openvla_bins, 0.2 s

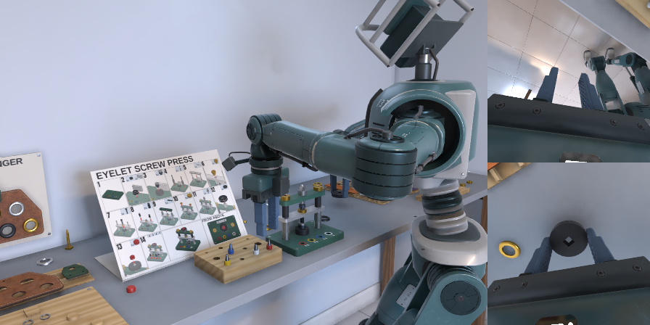R 363 114 1675, 4 97 22, 47 18 -86, 56. L 50 136 939, 3 97 23, 59 -20 78, 35. Base. Camera 540, -3 -97 -22

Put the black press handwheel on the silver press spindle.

113 116 99 128 136 130 107 128 128 128 128 128 128 81 128 128 128
